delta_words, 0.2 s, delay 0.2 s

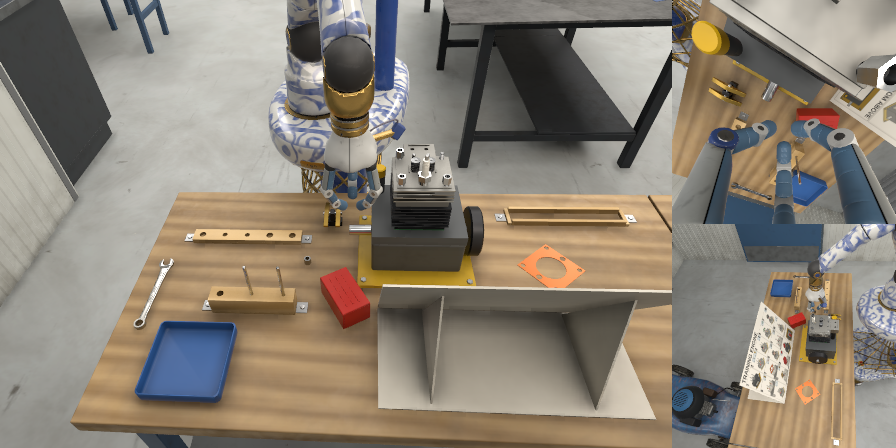R 6 533 605, 0 100 -1, -6 -1 -100, 20, tips 0 -18 147, 15 9 146, -15 9 146. Base. Camera 1450, -3 70 71, 100 4 0

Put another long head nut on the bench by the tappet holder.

R right 61 up 80 near 5 tipaway 0 open 1t500500500i500500500m500500500 B500500500
